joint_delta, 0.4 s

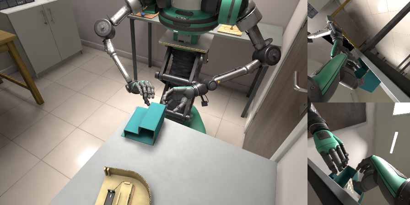R joints 60 39 -113 87 -108 -73 149, 469 -14 856, 76 63 -14, -6 28 96, 33, tips 15 23 124, 21 71 126, 4 70 125, -13 71 122, -28 73 110. L joints 3 47 -39 115 5 -2 -72, 464 83 833, 99 -14 -6, 15 96 25, 33, tips 15 -23 124, 21 -71 125, 4 -71 125, -13 -71 122, -27 -73 110. Torso joints 259. Base. Camera 1034 248 1405, -68 -29 -67, -40 92 1

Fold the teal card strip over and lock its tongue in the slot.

R500607484678479515418501t500500501i500500500m500500500r500499500l500500500 L321542621645469475498499t500500500i500500500m500500500r500500500l500500500 B500500500
